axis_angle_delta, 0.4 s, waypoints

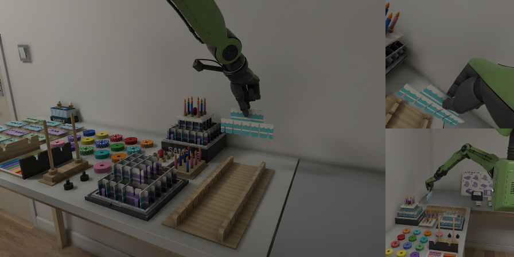R 590 -580 189, 10 -19 -98, 98 -14 13, 0, tips 15 41 125, 16 54 126, 7 43 67, -10 41 59. Base. Camera -161 -729 367, 88 37 -29, 39 -92 0

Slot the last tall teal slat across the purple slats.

position: 0.0 0.1 4.5; rotation: 0.89 -0.41 -0.20 0.4; thumb: 0.1 0.7 -0.2; index: 0.1 -0.7 -0.2; middle: 0.0 0.0 0.0; ring: 0.0 0.0 0.0
base: 0.0 0.0 0.0
